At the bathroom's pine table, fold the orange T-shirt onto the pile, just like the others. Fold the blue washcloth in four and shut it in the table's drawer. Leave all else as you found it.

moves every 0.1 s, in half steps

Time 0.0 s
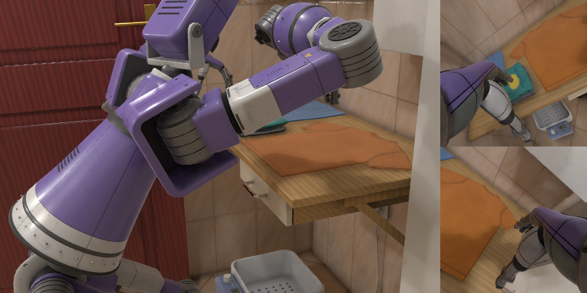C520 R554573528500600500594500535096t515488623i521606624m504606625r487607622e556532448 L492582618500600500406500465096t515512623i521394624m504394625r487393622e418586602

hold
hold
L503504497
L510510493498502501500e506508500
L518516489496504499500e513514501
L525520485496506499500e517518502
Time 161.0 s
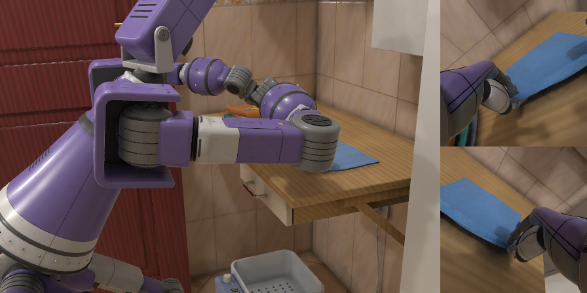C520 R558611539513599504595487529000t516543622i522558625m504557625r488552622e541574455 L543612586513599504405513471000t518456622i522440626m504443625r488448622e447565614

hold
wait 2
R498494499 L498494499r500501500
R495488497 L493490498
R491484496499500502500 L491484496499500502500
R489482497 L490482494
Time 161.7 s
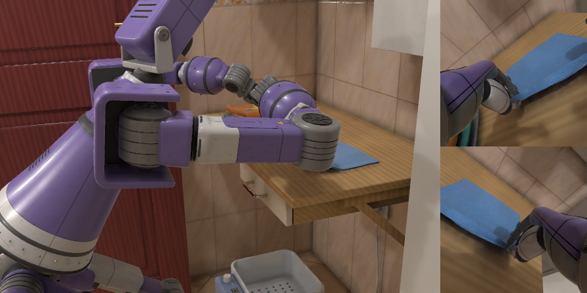C520 R557610538512599503595488529000t516543622i522558625m504557625r488552622e541573455 L542610585512599504405513471000t517456623i522441626m504444625r488450622e446564614

R489480497499498502500 L490480494499498502500
R490480494 L488480495
R493476496499498502500 L490476494499498502500
R493474498 L493474496499500504500
R498470499499500504500 L495472497
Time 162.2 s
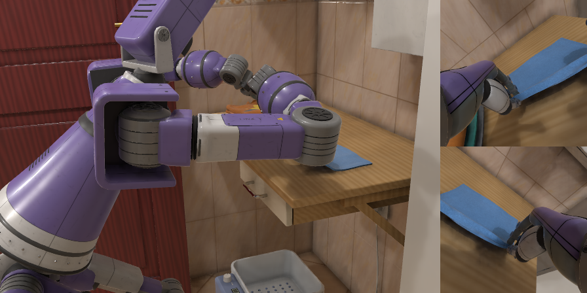C520 R554603537510599503595490530000t516543622i522558625m504556625r488552622e541571455 L539604584510599503405510470000t517456623i522441626m504444625r488450622e446562614

R499472498 L500472500501498502500
R509478502501498502500 L509476502501498502500
R520488505 L518484503
R529492508 L525492508
R530496510e500490506 L530498510
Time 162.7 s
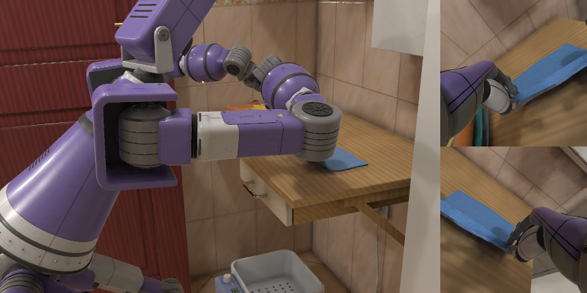C520 R558599538508600503595492531000t516543622i522558625m504556625r488552622e542568455 L542598585508600503405509469000t517456623i522441626m504444625r488450622e449561614

R527502509e501492502 L529504508
R527508507 L527508507
R524510506 L523510508
R522512506 L521510509
R521512507 L521510507
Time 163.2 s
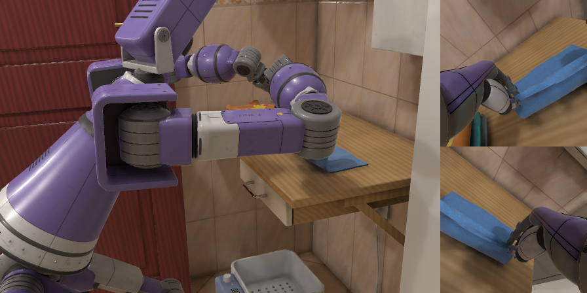C520 R564600540508600503595492531000t516543622i522558625m504556625r488552622e542568456 L549600587508600503405509469000t517456623i522441626m504444625r488450622e454562613

R518510505 L518510505e515494496
R516508504 L516508504
R514506505 L513506503
L507506502
R502502501
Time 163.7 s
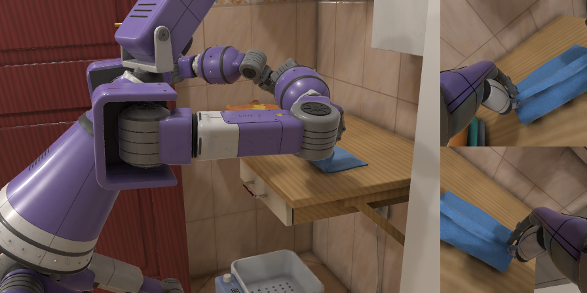C520 R568602541508600503595492531000t516543622i522558625m504556625r488552622e541569457 L553602588508600503405509469000t517456623i522441626m504444625r488450622e457561612

hold
hold
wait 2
R509500502 L509502504
R518502505 L519504507500498500500
R525504510499500498500 L525506510
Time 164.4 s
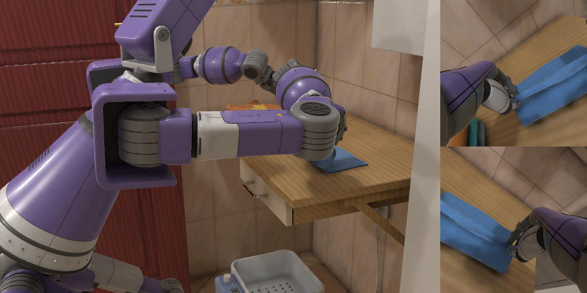C520 R570603542508600503595491531000t516543622i522558625m504556625r488552622e541569457 L554603589508600503405509469000t517456623i522441626m504444625r488450622e459562612

R530506510 L529506508499498498500
R534506511501498498500 L532506512
R538508510 L537508513501498498500
R537514513 L537514513
R535520513 L534520511
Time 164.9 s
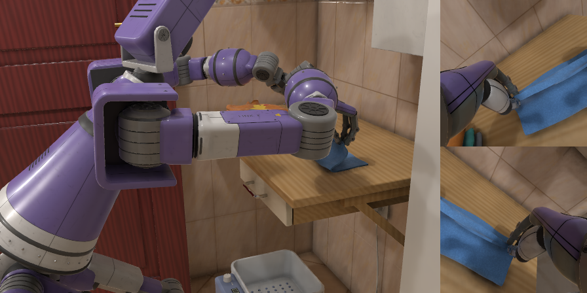C520 R579605545509600503594490532000t516543622i522558625m504556625r488552622e540570461 L563605591509600503406510468000t517456623i522441626m504444625r488450622e465563610

R534526511 L533524514
R534526511 L532526512
R532528510e495504514 L532528510
R529528508 L527530509
R523526508 L521528509
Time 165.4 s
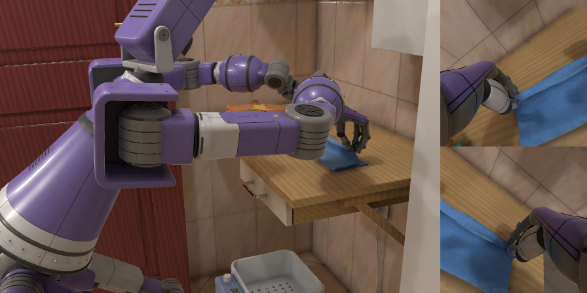C520 R588612547509600503594490532000t516543622i522558625m504556625r488552622e539572465 L572612594509600503406510468000t517456623i522441626m504444625r488450622e472566607

R519528507 L519526507
R516526506 L516524506
R512520505 L512520505e509502495
R507510502 L507512502
hold
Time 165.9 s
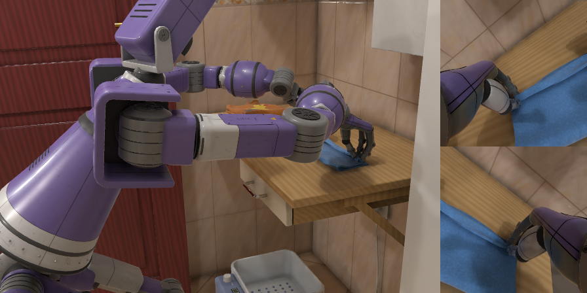C520 R591617549509600503594490532000t516543622i522558625m504556625r488552622e538575468 L575618596510599503406510468000t517456623i522441626m504444625r488450622e475567606

hold
hold
R496494499499498498500 L496492499
R491486498 L491484498
R491482496 L491480496
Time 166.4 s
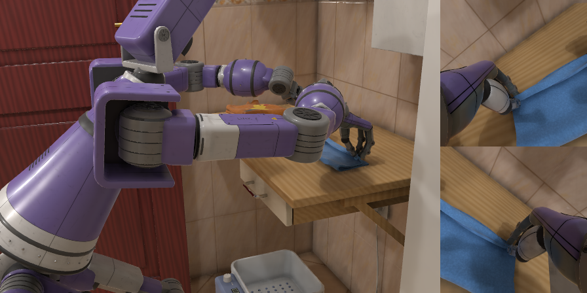C520 R590616548510599503594489532000t516543622i522558625m504556625r488552622e538574467 L574616595510599504406510468000t517456623i522441626m504444625r488450622e474567606

R491482496 L491482496499500498500
R488492495502500499500 L488490495
R486502494503500497500 L486500495499500496500
R490512494503500495500 L490510494501500496500
R496516499502500493500 L495518497502500493500
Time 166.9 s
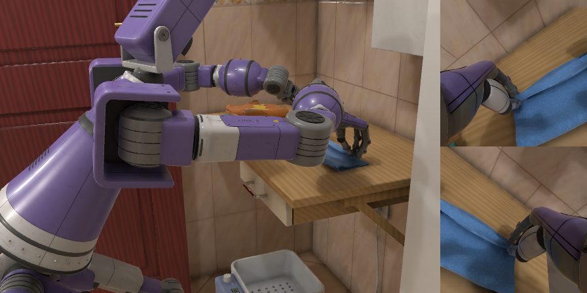C520 R588615547513599505594486532000t516543622i522558625m504556625r488552622e539575463 L572615594513599504406513468000t517456623i522441626m504444625r488450622e471567608

R500520500500500494500 L500520500502500493500
R500520500502500493500 L501520502502500493500
R504512501502500493500t501510496i498490496m500497498r500502500 L502512501502500493500t500489495i498513495m500504497r500498500
R507504502504500491500t500499500i499497499m500501500r500506500 L505504503504500491500t498500500i498506498m500501499r499494500
R507500504504500491500t499489502i499503500m500505501r500510500 L507498504504500491500t498511502i499498499m500495500r500493500
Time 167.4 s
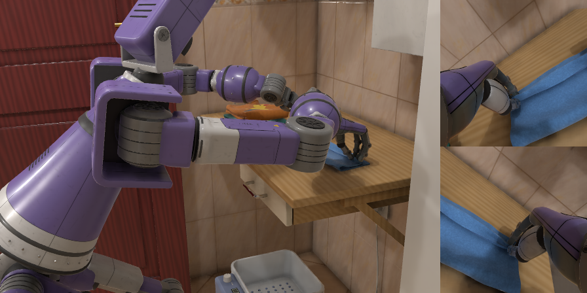C520 R589618548521598507592478532001t515542622i521558625m504557625r488555622e539578462 L573618595520598506408521468001t517458623i521440626m504443625r487446622e469569608

R507500502504500491500i500502500m500503501r500507500 L507500502504500491500t498509502i499501499m500497500r500493500
R504500501502500491500t500485502i499508500m500507501r500508500 L507500502504500491500t498514501i500494499m501492500r500490500
R504500501502500491500t500493501i500503500m500502500r500502500e501500496 L505500503504500491500t499506501i500498500m500498500r500495500
R505498503504500491500t500493500i500507500m500507500r500507500 L504498501502500491500t500507500i500493500m500494500r500492500
R505498503504498491500t500499500i500502500m500502500r500502500 L504498501502500491500t500501500i500498500m500498500r500497500
